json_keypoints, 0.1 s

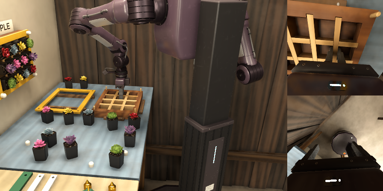R 277 -304 972, 0 0 -100, -93 -36 0, 110. L 428 145 827, 0 0 -100, 83 -56 0, 13. Base. Camera -791 679 1411, 80 -44 -40, -48 -88 2
{"right": {"points": [276.7, -303.4, 1092.5, 337.5, -280.3, 972.5, 216.4, -327.5, 972.4]}, "left": {"points": [428.2, 145.5, 947.2, 442.0, 136.2, 827.2, 414.6, 154.6, 827.2]}, "base": [0.0, 0.0, 0.000]}

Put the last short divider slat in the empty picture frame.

{"right": {"points": [276.7, -303.4, 1092.2, 337.6, -280.4, 972.3, 216.5, -327.6, 972.2]}, "left": {"points": [428.2, 145.3, 946.7, 447.3, 132.5, 826.7, 409.1, 158.1, 826.7]}, "base": [-0.1, -0.1, 0.000]}
